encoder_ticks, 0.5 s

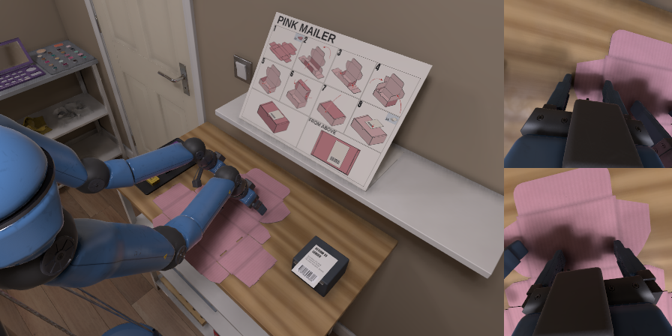R joints -21 28 55 -11 -58 24, 658 -33 869, 46 0 -89, 1 -100 0, 94. L joints -8 26 57 0 -53 10, 686 128 870, 51 -7 -86, 0 -100 8, 60. Torso joints 779. Base. Camera 86 -590 1808, 52 50 -70, 69 -72 0
1812,2367,2674,1926,1388,2321,94,1954,2345,2697,2043,1447,2161,60,779,0,0,2048

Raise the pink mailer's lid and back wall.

1817,2383,2617,1930,1421,2321,94,1932,2365,2661,2030,1459,2188,60,778,0,0,2049
